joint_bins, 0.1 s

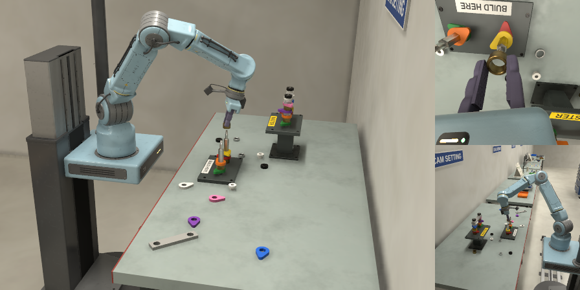R joints 41 35 59 105 -57 88 -12, 487 -22 169, -25 -7 -97, -27 96 0, 25. Torso joints 511. Base. Camera 790 -1773 783, -17 91 -37, 98 20 2

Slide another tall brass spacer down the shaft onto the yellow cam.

127 130 127 130 128 124 132 55 128 128 128 128
